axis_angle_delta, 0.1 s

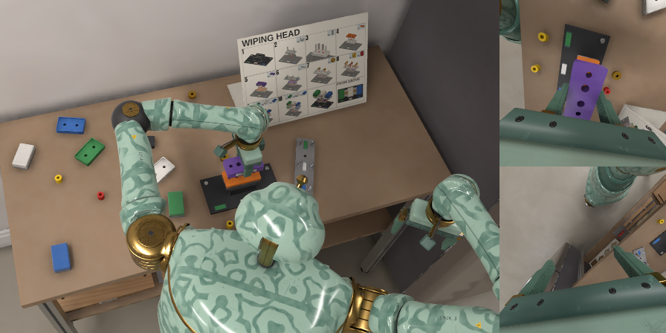R 300 -323 307, 0 0 -100, 0 100 0, 110. L 447 138 124, 0 0 -100, 81 59 0, 50. Base. Camera -357 3 1506, 50 7 -86, 30 -95 9

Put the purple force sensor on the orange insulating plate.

right position: 0.0 0.0 0.0
left position: 0.1 0.1 -0.4; gripper: 4.0
base: 0.0 0.0 0.0
